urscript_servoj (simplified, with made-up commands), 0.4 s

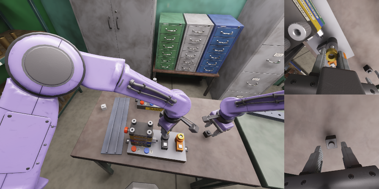R joints 141 27 -2 112 -31 -35 93, 444 -343 66, 0 0 -100, 92 39 0, 46. L joints 134 -10 52 98 -23 -60 135, 380 -88 151, 0 0 -100, 71 -70 -1, 29. Torso joints 795. Base. Camera 129 6 670, 67 5 -74, 8 -100 0
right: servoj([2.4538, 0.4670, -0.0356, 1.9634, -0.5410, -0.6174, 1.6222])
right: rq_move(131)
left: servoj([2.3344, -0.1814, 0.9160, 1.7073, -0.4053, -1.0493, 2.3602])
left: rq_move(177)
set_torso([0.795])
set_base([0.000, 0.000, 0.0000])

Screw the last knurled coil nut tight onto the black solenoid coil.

left: servoj([2.3068, -0.2117, 0.8927, 1.7053, -0.4445, -0.9932, 2.3664])
left: rq_move(255)
set_base([0.000, 0.000, 0.0001])
